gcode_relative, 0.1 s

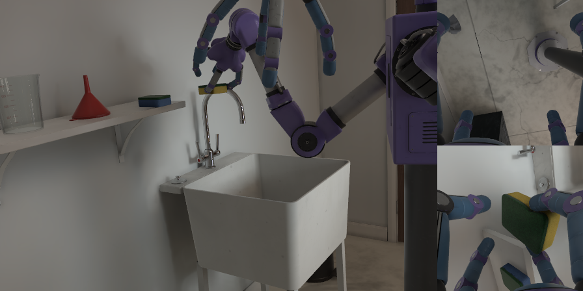R 668 -368 722, 62 -48 -63, 6 82 -56, 79, tips 0 -49 179, 49 0 179, 0 49 179, -50 0 179. L 321 367 806, 22 -12 -97, 25 -95 18, 195, tips 0 110 179, 110 0 179, 0 -110 179, -110 0 179. Camera 158 1131 839, 31 -92 -22, -95 -30 -9

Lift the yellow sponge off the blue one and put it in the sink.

T1 G91 G1 X-2.9 Y-10.2 Z-21.4 A0.2 B0.3 C-1.7 S76.2
